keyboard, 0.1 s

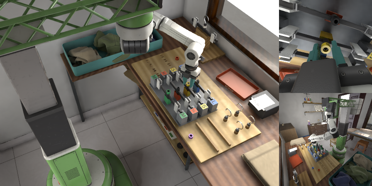R 253 1107 1050, 0 100 -1, -81 1 59, 32. Base. Camera 1223, -1 75 66, 100 2 0

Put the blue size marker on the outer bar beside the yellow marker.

> r14 w1
